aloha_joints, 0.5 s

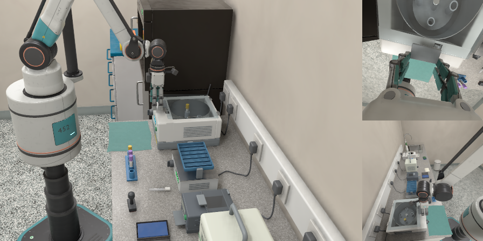R joints -36 30 150 0 91 -9, 433 292 1099, -2 -2 -100, 71 -71 0, 69. Torso joints 318. Camera 1344 -855 1863, -48 72 -51, 82 57 4
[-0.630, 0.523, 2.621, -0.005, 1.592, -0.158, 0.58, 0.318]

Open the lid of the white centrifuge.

[-0.630, 0.480, 2.574, -0.002, 1.584, -0.158, 0.48, 0.318]
